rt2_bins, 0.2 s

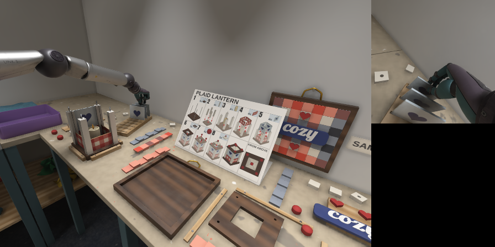R 839 302 102, 19 9 -98, 88 43 21, 1, tips 15 39 126, 25 54 126, 6 54 126, -10 40 66, -21 39 60. Base. Camera 239 -646 466, 67 62 -41, 69 -72 4

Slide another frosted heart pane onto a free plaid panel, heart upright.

0 128 128 135 128 128 128 254 129 136 124 127 127 126 128 127 125 128 128 126 128 128 126 128 128 128
